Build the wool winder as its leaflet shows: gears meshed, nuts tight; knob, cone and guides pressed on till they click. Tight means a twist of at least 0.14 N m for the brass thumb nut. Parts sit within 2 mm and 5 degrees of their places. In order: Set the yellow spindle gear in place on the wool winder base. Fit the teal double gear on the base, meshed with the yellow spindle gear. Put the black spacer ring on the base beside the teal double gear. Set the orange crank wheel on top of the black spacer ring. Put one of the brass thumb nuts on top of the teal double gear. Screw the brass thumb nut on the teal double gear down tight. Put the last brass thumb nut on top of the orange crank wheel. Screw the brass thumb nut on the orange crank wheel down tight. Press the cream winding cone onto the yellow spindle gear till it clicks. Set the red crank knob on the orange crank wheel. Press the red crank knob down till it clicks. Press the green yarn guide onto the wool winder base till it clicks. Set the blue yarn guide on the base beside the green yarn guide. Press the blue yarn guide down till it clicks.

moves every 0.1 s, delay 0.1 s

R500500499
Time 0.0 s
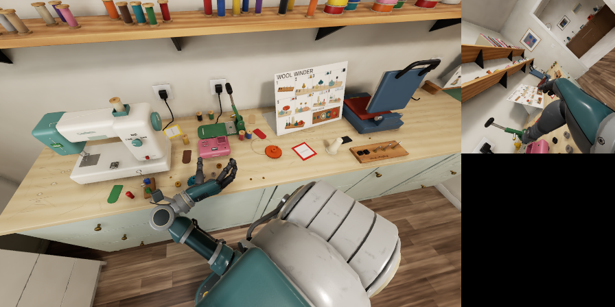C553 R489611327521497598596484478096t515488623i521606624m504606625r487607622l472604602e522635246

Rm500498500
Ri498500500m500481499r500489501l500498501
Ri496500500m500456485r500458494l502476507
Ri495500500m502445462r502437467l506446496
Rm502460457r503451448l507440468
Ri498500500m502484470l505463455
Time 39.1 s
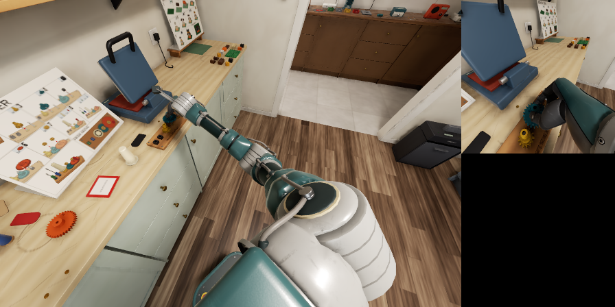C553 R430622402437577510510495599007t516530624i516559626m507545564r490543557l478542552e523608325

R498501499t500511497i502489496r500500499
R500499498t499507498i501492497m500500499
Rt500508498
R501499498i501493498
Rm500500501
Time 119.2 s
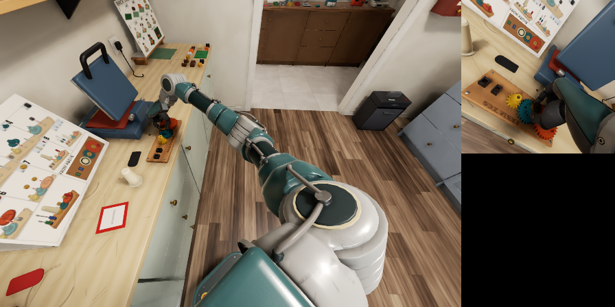C553 R427626383501600499402502521008t515531624i516564626m507544572r490540564l479540557e517592335

R500499498500550500500t502514496i502483494m500500497r500500497l501501498
R500499498501551500500m500500497l501501498
R500499499501552499500t503513496i503484495m500500497r500500497l500500498
R500499499500552499500t502512496i502485495m500500497l500500498
R500499498500552499500m500500497r500501497l500500498
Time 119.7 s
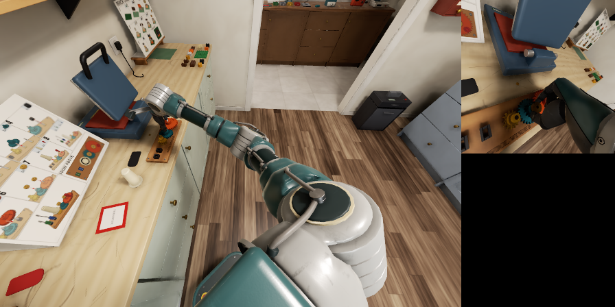C553 R427626383500600499457501590008t515531624i515564626m507544567r490540559l479540554e511596330

R500499498500552499500m500500497l500501498
R500499498500552498500t502514496i503484495m500500497r500501498
R500499498500551498500t502516495i503482494m500501498r500501499l500501499
R500499497500545498500t502517494l500501499
R500499497500538498500r500501499
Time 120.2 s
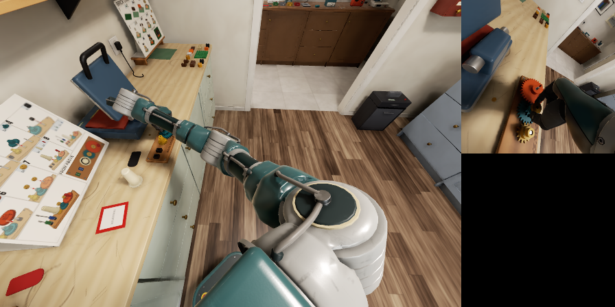C553 R427626384500600499546501589008t515530624i515563625m507545563r490542557l478541551e487589323

R500499497500534499500t502517495r499501499
R500499497500523499500
hold
hold
hold
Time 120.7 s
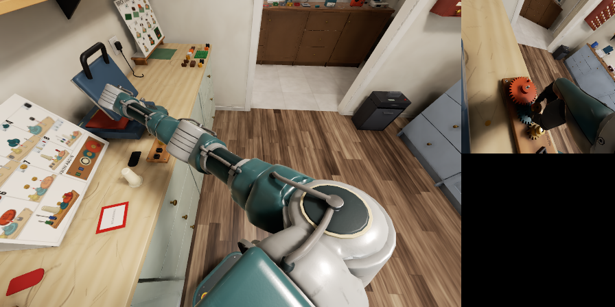C553 R427626384501600499577500564008t515531624i515563625m507545563r489543556l478542551e476579319

Rt502515495i503483494r500501500
Rt502513496i502486495
R500499497500501500500t501505499i501494499r500500499
Rt500499500i499500500r500499500
R501499497500498500500i500501500
R501499498500494500500t500498500i500501499
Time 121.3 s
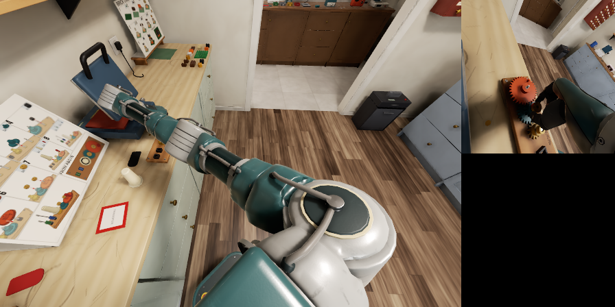C553 R427626384501600499577500564011t515530624i515566626m507545563r490542556l478542551e476579319

R501499498500484500500t500497500i500501499e520518508
R501499498500472500500t500496500i500502500
R502500498500463500500i500502500
R502499499500457501500
R501499499500453501500t500499500m500499502r500500502l500499501
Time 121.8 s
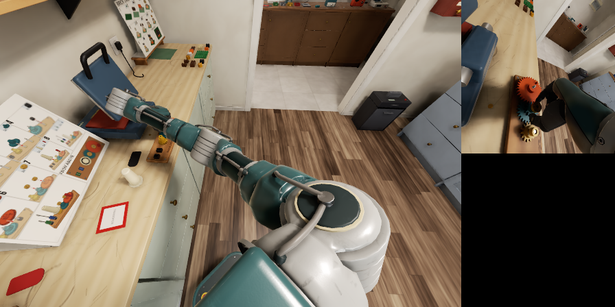C553 R427626384501600499534501594016t515526624i515569625m507545563r490542556l478542551e493593325

R501499499500450501500m500499506r500499504l500498504e547513515
R500499499500449501500m500498507r500497504l501497504
R500499499500450501500t500499500m499499507r500499506l501499505
R500499499500450501500m499500505
R500498500500450501500m500500502r500501503l501500503
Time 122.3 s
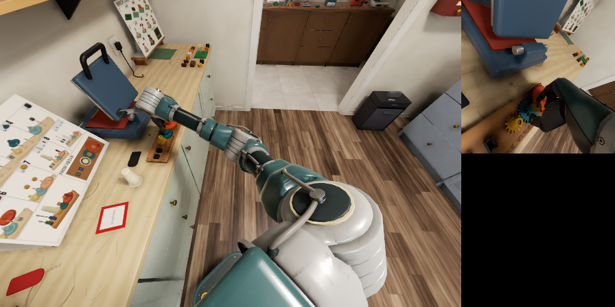C553 R427627383502600499446502584016t515525624i515570625m506543572r490540563l478539557e514596331

R500498500499450501500m500501502r500500502l500500502
R500498501499450501500r500500502l500500502
R500499501499450502500
R500499500499450502500r500500501
R499498499499453502500t500502500i500497500
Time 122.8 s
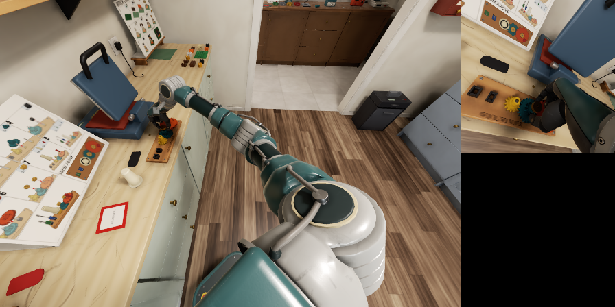C553 R427627383502600499400502508017t515525624i515570625m506543574r490540566l478539559e514589335

R498498498500468501500t500504500i500495500
R499498498500485501500i500495500
R501499499500498500500t500503501i500495500
R502499499500509500500t500501500i500497499
R501500499501526499500t500507498i501492498m500500498r500500498l501500499
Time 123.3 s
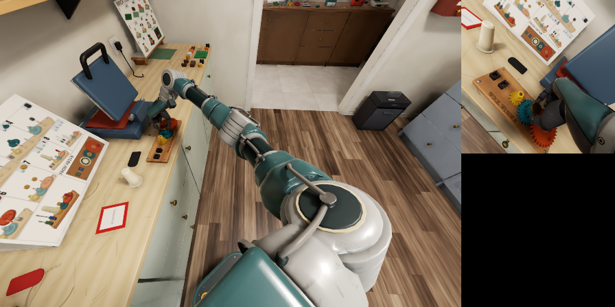C553 R427626383501600499401500484011t515528625i515565626m506544574r490540566l478539559e509585336

R501500499501541499500t501513496i502486496m500500497r500500497l501500497
R501499498500548500500t502515495i503484494m500500497
R501499498500549500500t503516495i503483494m500500497r500500497l501500497
R500499498500550500500m500500497r500500497
R500499498501551500500t503514496m500500497l500500498
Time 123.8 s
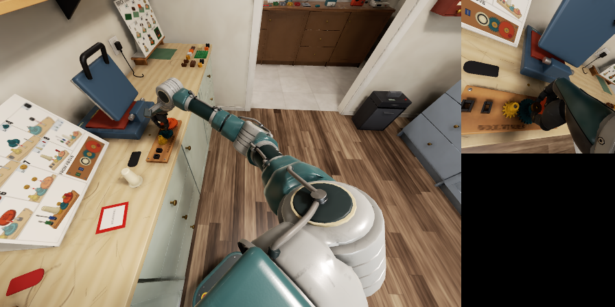C553 R427627383501600498421502561008t514531623i516563625m506544569r490540561l479539556e518594333

R500499498501551499500m500500497r500500497l500500498
R500499498500552499500m500500497l500500498
R500499498500552499500
R500499498500552499500m500500497r500501498l500501498e455491489
R500499498500552498500
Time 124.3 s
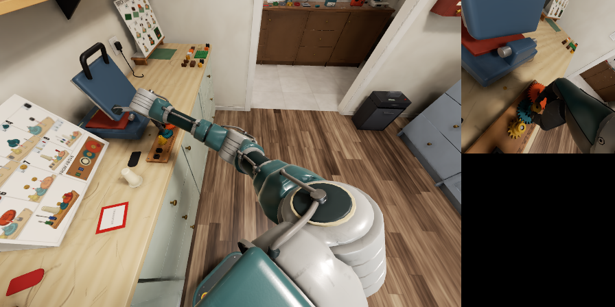C553 R427627384499600499502501600008t515531623i516563625m506544565r490540558l479540553e503595328

R500499498500551498500
R500499497500545498500t503515495m500501499r500501499l500501499
R500499497500538499500
R500499497499533499500
R500499497499522499500r499501499
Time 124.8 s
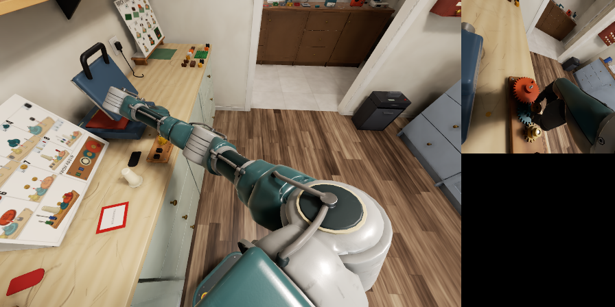C553 R427627384500600499571501570009t515530623i516563625m506545563r490542557l478541551e479582321

R500499497500510499500
hold
R500499497
Rt503513496i501486495r500501500
Rt501505499i500494499
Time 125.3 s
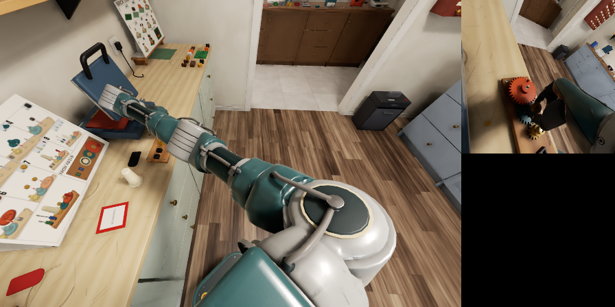C553 R427627384501600499577500563008t515530623i516563625m506545563r490542556l478541551e476578320

Rt500499500i501500500r500499500
R500499497500498500500i501501500r500499500
R501499497500495500500t500498500i501501500
R501499498500484500500t500497500i500501500
R501499499500471500500
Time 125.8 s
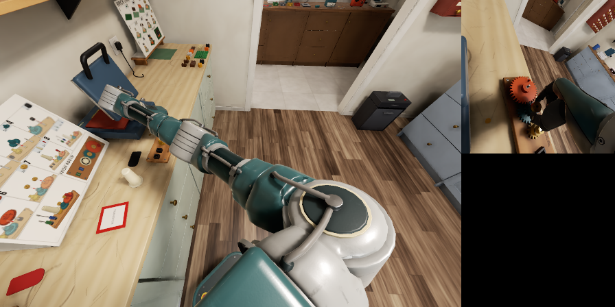C553 R427626384501600499570500571013t515528623i516567626m506545563r490542556l478541551e480583321

R502500499500463501500i500500499e541530515
R502499499500457501500i500499499
R501499499500453500500
R500499498500450500500t500499500m500499502r500500502l500499501
R500499499500450501500t500498501i499501501m500499506r500500504l500499503e545507514
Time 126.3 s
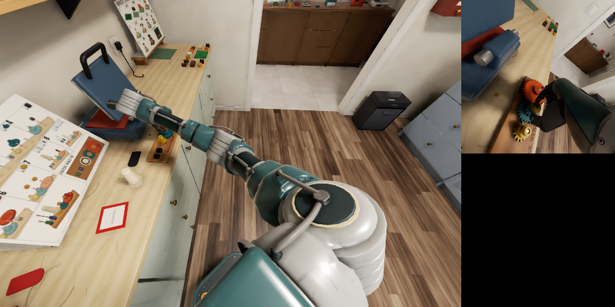C553 R427626383502600499498501600014t515526623i516567625m506545563r490542557l478541551e503595328

R500499499500450501500i499501501r500499503
R500499499500450501500i500501500m500500505
R500499499499449501500m500499503r500500503l500500502
R500498500499450501500m500499503r500500504
R500498501499451502500m500500502
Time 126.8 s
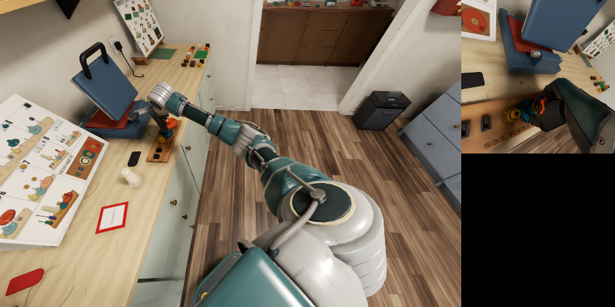C553 R427626383503600499419503559016t515525624i516569625m507543571r490541562l478540555e518594334

R500499501499452502500m500500502r500500502l501500502
R500499501500452501500m500500502r500500502
R499498499500454501500t500503500i499499500m500501502r500499502l501499504
R499498498499467502500t500505500i499496500r500499502
R500499498500483501500t501505500i500496500
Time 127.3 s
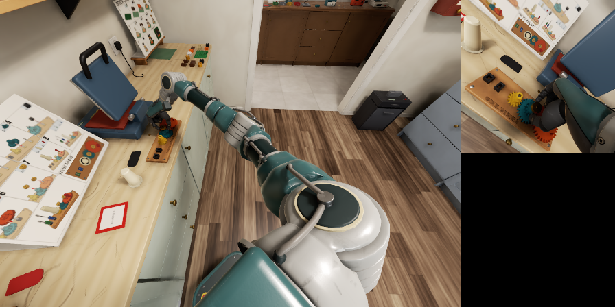C553 R427626383501600499401500484014t515527625i515568625m507543574r490540566l479539559e509585336

R501499498500496500500t501500500i500496500
R500499498500505500500t500501500
R501500499500522499500t500507498i501494498r500500499l500500499
R501500499501539499500t500510498i501492498m500500497r500500497l500500497
R501499499501547500500t501510498i501492498l501500497
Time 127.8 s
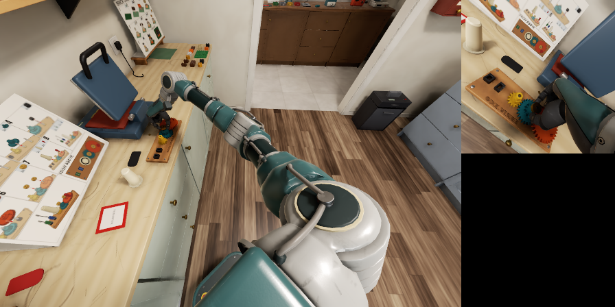C553 R427626383502600499400502509009t514530624i515564625m507544573r490540565l478539559e515589336

R501499498500549500500t502510497i501490497m500500497r500500497
R500499498500550500500t503512496i502487496m500500497r500500497l501501498
R500499498500551500500t503513496i503484495m500500497l501500498
R500499498500551500500t503515495i503483494m500500497r500500497l500500498
R500499498500552500500t503516495i503482494m500500497r500500497l500500498
